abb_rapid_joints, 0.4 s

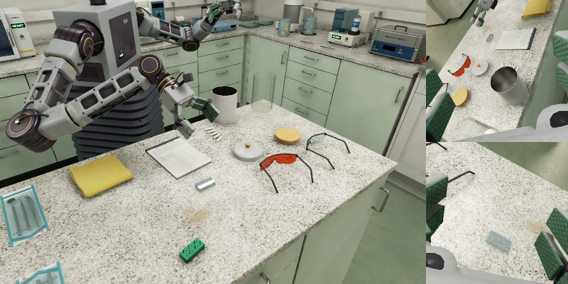R joints -9 58 15 133 -158 80 54, 550 -481 193, 74 -38 -55, -47 -88 -2, 104. L joints 54 38 -19 103 -64 89 -49, 521 116 393, -9 -91 -40, -97 18 -18, 112. Torso joints 328. Camera 696 -1199 608, -14 83 -54, 99 16 0
T_ROB_R: MoveAbsJ [-9.2,58.4,15.5,132.9,-157.5,79.8,53.9], vmax, fine, tool0;
T_ROB_R: g_MoveTo 103.9;
T_ROB_L: MoveAbsJ [53.5,38.0,-19.2,102.8,-63.9,89.3,-48.8], vmax, fine, tool0;
T_ROB_L: g_MoveTo 112.0;
Set_torso [327.8];

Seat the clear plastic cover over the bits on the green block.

T_ROB_R: MoveAbsJ [-9.7,65.1,6.3,129.3,-164.6,80.0,68.6], vmax, fine, tool0;
T_ROB_R: g_MoveTo 100.9;
T_ROB_L: MoveAbsJ [53.4,38.0,-19.2,102.8,-63.9,89.2,-48.8], vmax, fine, tool0;
Set_torso [328.7];
